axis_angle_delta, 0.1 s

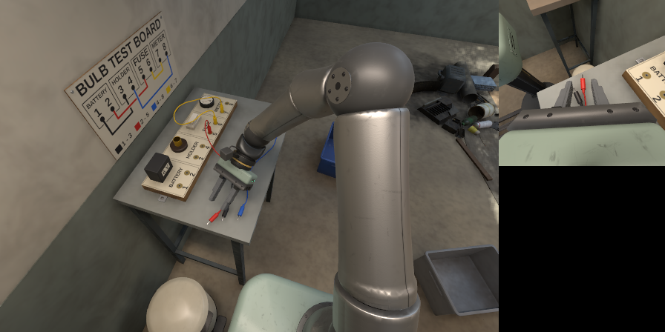R 277 352 886, -71 29 -64, 38 93 0, 35. Camera 2 172 1504, 55 18 -81, 31 -95 0

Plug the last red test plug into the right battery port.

position: -1.1 0.5 -1.8; rotation: 0.31 -0.94 0.11 0.3; gripper: 2.4
